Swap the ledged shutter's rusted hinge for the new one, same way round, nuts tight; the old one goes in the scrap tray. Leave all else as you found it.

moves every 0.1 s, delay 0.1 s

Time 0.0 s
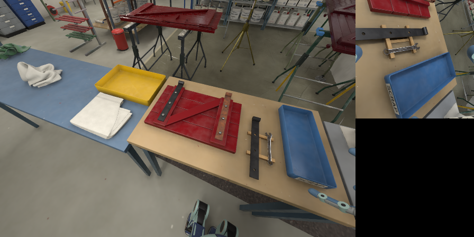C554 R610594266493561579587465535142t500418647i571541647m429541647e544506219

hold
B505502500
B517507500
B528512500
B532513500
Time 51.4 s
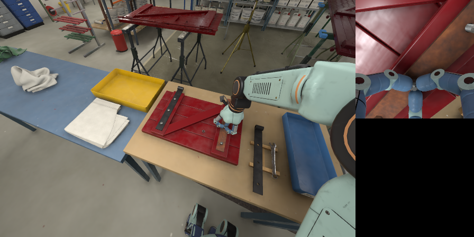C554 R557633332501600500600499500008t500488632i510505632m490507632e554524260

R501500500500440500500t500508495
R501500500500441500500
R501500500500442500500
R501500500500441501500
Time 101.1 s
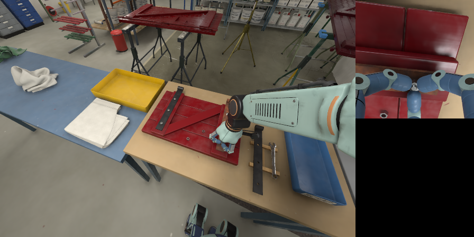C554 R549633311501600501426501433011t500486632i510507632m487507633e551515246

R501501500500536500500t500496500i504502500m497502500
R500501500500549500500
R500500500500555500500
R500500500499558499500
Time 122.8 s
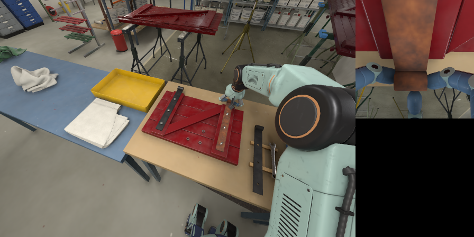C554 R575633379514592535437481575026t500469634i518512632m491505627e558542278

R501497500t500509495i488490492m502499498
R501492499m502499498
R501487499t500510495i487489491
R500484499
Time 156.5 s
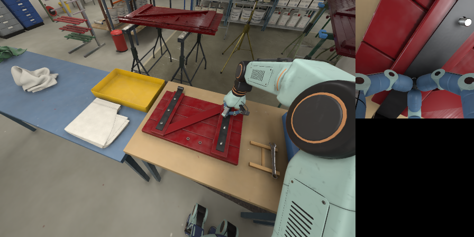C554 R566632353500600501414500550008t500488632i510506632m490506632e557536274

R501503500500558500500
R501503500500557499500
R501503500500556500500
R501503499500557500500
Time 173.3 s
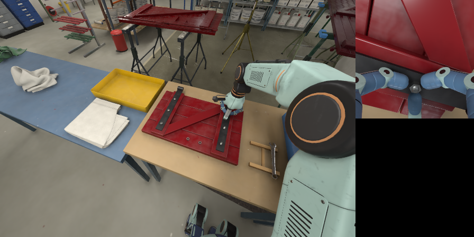C554 R565633353500600501533499595019t500482632i515508632m485508632e557536274

R500500500500441500500
R500500500499441500500
R500500500499442500500
R500500501500442501500
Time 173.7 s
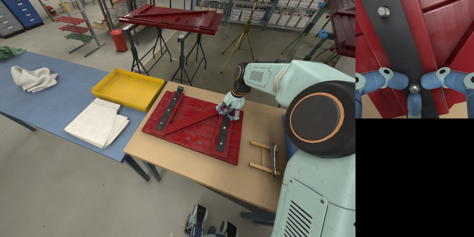C554 R565633353501600500446500584019t500482632i515508632m485508632e557537274

R500500500500442501500
R501500500500442500500
R500500500500441500500
R500500500500440500500
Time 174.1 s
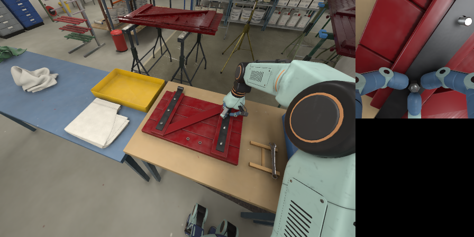C554 R565633353500600500402500522019t500482632i515508632m485508632e557537274

R500500500500441500500
R500500500500445500500
R500500500500466500500
R500500500500489500500
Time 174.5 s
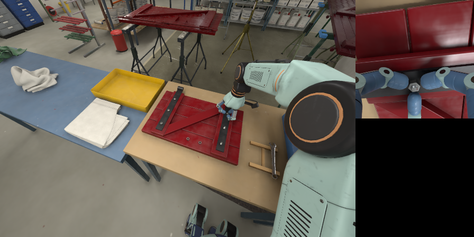C554 R565633353501600500418501443019t500482632i515508632m485508632e557537274

hold
hold
R500500500500502500500t500505500i496498500m504498500
R500500500500505500500
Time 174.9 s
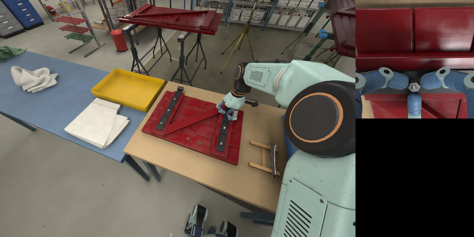C554 R565633353501600500420501440018t500483633i515508632m485508632e557537274

R500500500500517500500t500505500i496498500m504498500
R500500500500531500500t500499500i496498500m504498500
R500500499500545500500i500501500m504498500
R500501499500554500500t500503498i496498498m503498498
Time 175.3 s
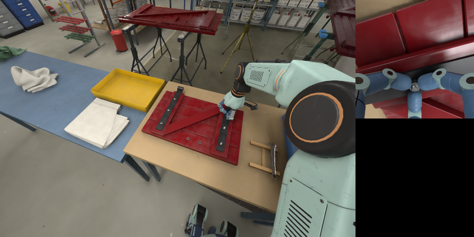C554 R565633353501600500402501481012t500485633i512506633m489506633e557537274

R500501500500557500500t500508496i493496494m507496494
R500501500500560500500t500510494i490494492m510494491
R500500500500559499500
R499500500500559499500t500508495
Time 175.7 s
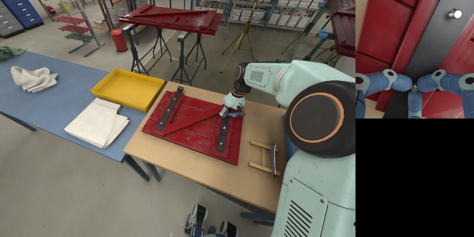C554 R565633353500600500416500555009t500487632i510506631m489507632e557537274

R499500500500559500500i492494494m509493492
R500500500500559500500
R500500499500559500500
R499500499500559499500
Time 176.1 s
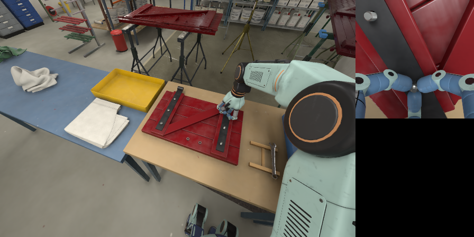C554 R565633353500600500501500600008t500488632i509507631m489506632e557537274

R499500499500560499500
R499500499500560500500
R499500499500558500500t500506496i493492494m510494492
R499500499500559499500
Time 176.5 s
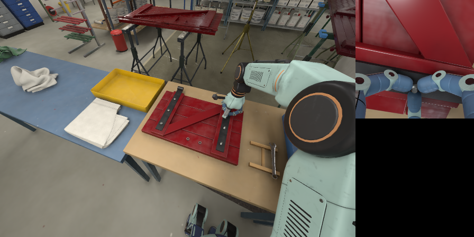C554 R565634353500600500580500560008t500488632i509507631m489506632e557537274

R499500499500558499500
R498500499500559499500
R498500499500559500500
R498500499500559500500
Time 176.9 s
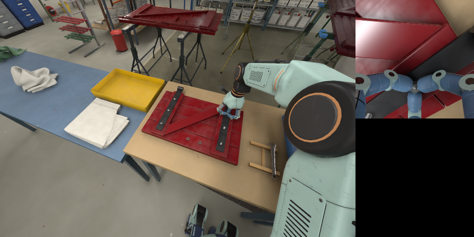C554 R565634353500600500597500475008t500488632i510507632m489506632e557537274

R498500499500558499500
R498500499500559499500
R498500499500558500500
R497500499500554500500
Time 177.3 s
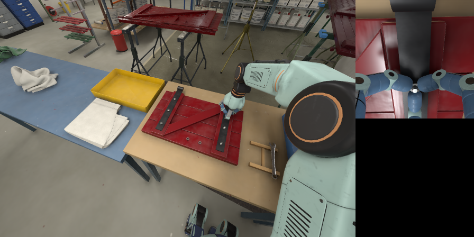C554 R565634353500600500551500414008t500488632i511507632m490506632e557537274

R497500499500534499500
hold
R498499500500501500500
hold
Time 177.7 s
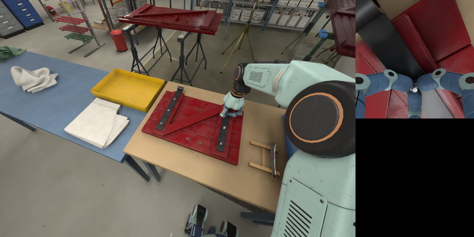C554 R565634353501600500512500401008t500488632i512505632m491505632e557537274

R500500500500500500500
hold
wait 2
R499499500500498500500t500505498i493494495m507495494
R498499500500495500500t500502499i497497498m503498497
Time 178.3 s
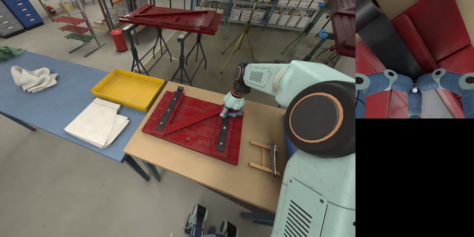C554 R565634353501600500512500401008t500488632i511505632m491505632e557537274

R498499500500483500500t500499500i501500500m499500500
R499500500500468500500t500497500i502501500m498502500
R499500501500455501500t500496499i503502499m496502500
R500500501500446501500i502501499m497502500
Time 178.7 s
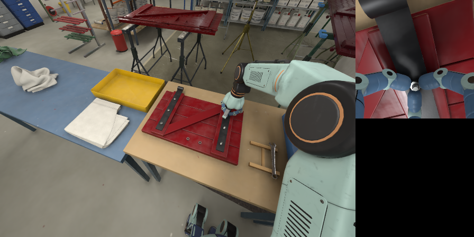C554 R565633353500600500554500416014t500485632i514508632m489507631e557537274

R500500500500442500500t500499500
R500500499500441500500
R500500500500441500500t500500501m498501501
R501500500500441501500t500499501i500501501
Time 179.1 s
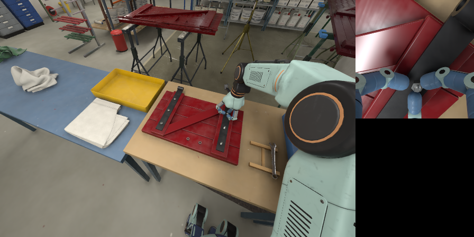C554 R565633353501600501599499490017t500483632i515508632m487508632e557537274

R501500500500442501500
R500500500500442500500
R500500500500442500500
R500500500500441500500
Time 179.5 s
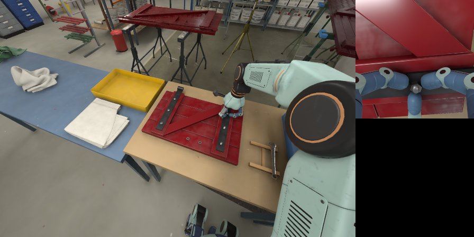C554 R565634353501600501578499562019t500483633i515509632m485508632e557537274

R500500500500441500500
R500500500499442500500
R500500500499441500500
R500500500500441501500
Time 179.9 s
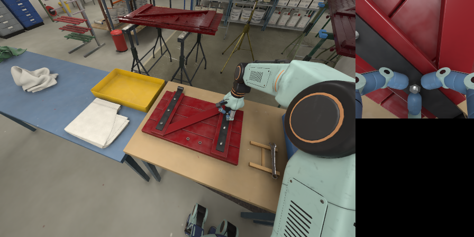C554 R565633353501600500488500599019t500483633i515509633m485508632e557537274

R501500500500441501500
R501500500500441500500
R500500500500441500500
R500500500500441500500
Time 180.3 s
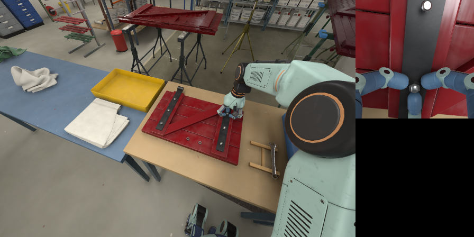C554 R565633353501600501422500562019t500483633i515509633m485508632e557537274

R500500500500442500500
R500500500500442500500
R500500500500441500500
R500500500500444500500
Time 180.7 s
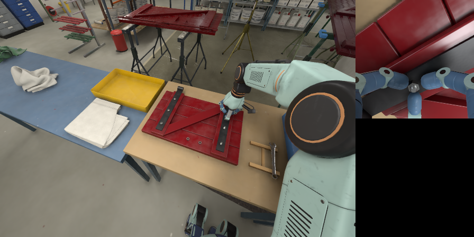C554 R565633353501600501403501477019t500483633i515509633m485508632e557537274

R500500500500467500500
R500500500500488500500
hold
hold
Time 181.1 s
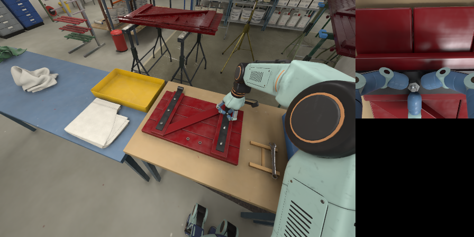C554 R565633353501600501420501440019t500483633i515509633m485508632e557537274

R501500500500501500500t500505500i496498500m504498500
R500500500500504500500
R500500500500516500500t500505500i496497500m504498500
R500500500500529500500t500499500i496497500m504498500
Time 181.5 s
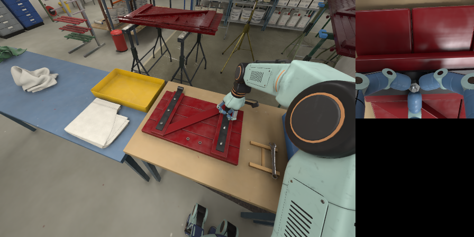C554 R565633353501600501417501445012t500486633i512507633m488507633e557537274

R500501500500541500500t500500499i499500500m500499500
R500501500500549500500t500505496i493497495m506496495
R500501500500553500500t500511493i488494490m512492490
R500500500500555500500t500514491i484491486m517490485
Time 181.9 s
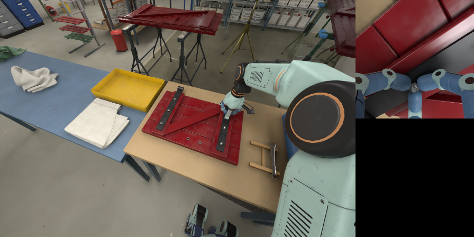C554 R565634353501600501400501506009t500487632i510506632m489507632e557537274

R500500500500555500500
R500500500500555500500
R500500500500554500500i487489488
R500500500500553500500
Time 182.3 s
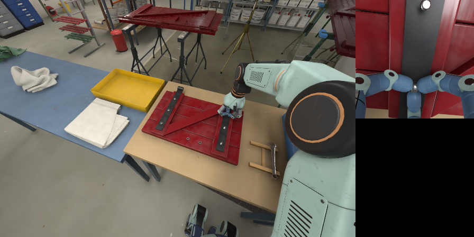C554 R565634353501600501445500584008t500488632i509507631m489505632e557537274

R500500500500554500500
R500500500500555500500
R500500499500555500500
R499500499500554500500
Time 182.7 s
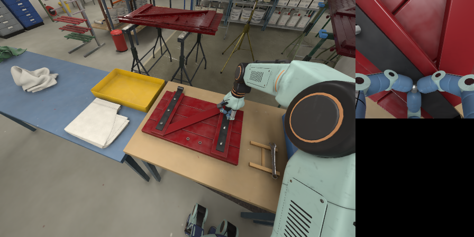C554 R565634353500600501515499599008t500488632i509507632m489506632e557537274

R499500499500554500500
R499500499500554500500
R499500499500554499500
R499500499500553499500
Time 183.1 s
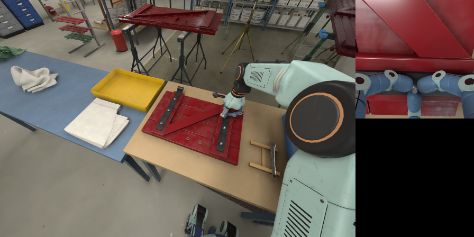C554 R565634353500600501583499556008t500488632i509507632m489506632e557537274

R499500499500555500500
R499499499500554500500t500510493i487488487m518492485
R499500499500554500500
R498500499500553500500
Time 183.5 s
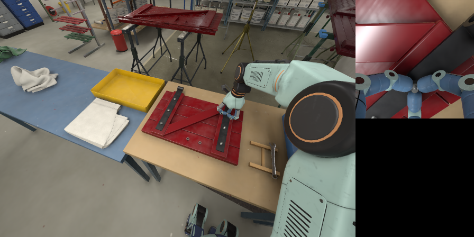C554 R565634353501600500597499477008t500488632i510507632m489506632e557537274

R498500499500554500500
R498500499500551499500
R499500500500531499500
R499500500500511500500
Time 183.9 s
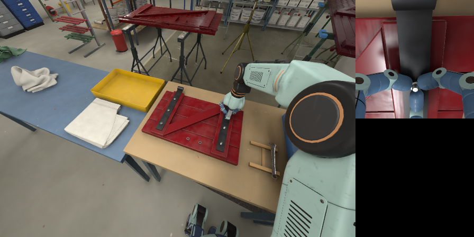C554 R565634353501600500554500416009t500488632i513505633m492508632e557537274

Rt500512492i482490485m514489486
hold
Rt500509494i486493490m511491490
Rt500503498i495497497m504497497
Rt500499500i501500500m499501500
Rt500496500i503502500m497502500
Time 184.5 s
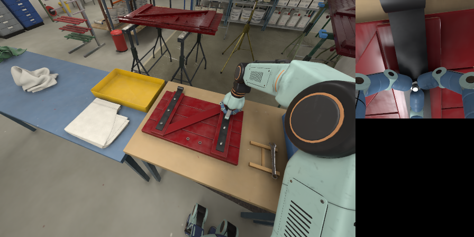C554 R565633353501600501552500415010t500487633i513505633m492508632e557537274

Rt500494500i504503500m495503500
Rt500489500i509506499m489504500
Rt500492500i507506500
Ri504504500m493501501
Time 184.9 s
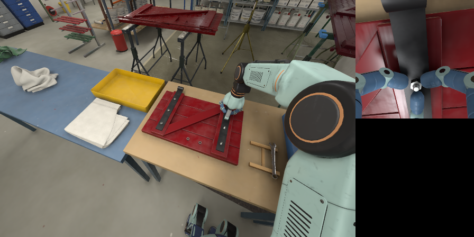C554 R565633353501600500552500415022t500481633i518508632m486511632e557537274

Ri500501500
Ri499500500
R500498500
R499490500500499500500
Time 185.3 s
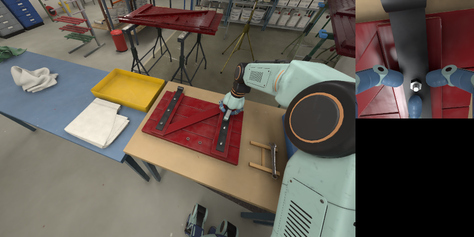C554 R565633353501600500552500415032t500476633i521512632m480512633e557537274

R497481498501496500500
R487481491505484499500
R476487484508472497500
R468489479511462495500
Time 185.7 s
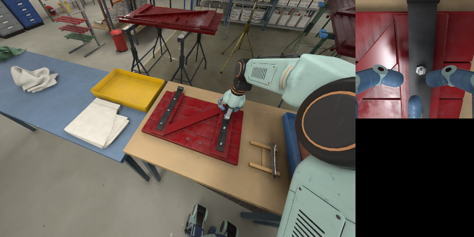C554 R561627350502600506566503425032t500476633i521512632m480512633e555532270

R463490476513456494500
R462491474513454493500
R461493474511452492500
R462496475505453492500
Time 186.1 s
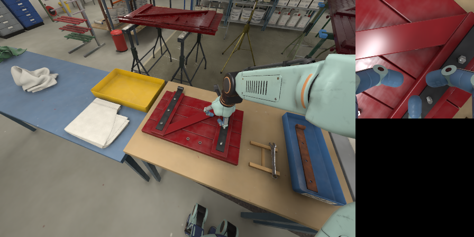C554 R545623340502597526599503483032t500476633i521512632m480512633e550519253

R462500476499454492500
R461505477493453491500
R462508478488454491500
R462509478486454492500
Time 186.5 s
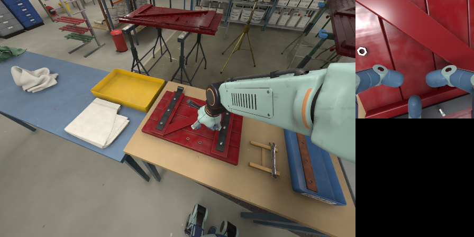C554 R526624328498598519580490560032t500476633i521512632m480512633e545515247

R463510479486456494500
R470511483488465496500
R479512488491475497500
R489515494495487499500
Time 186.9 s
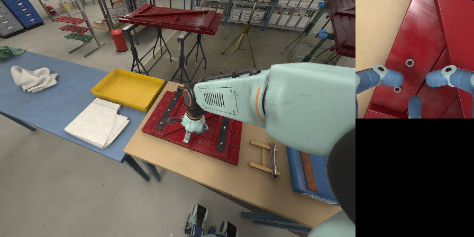C554 R514628321500600503540497592032t500476633i521512632m480512633e541518252

R497517498498496500500
R500511499
R500503500500500500500
R500500500
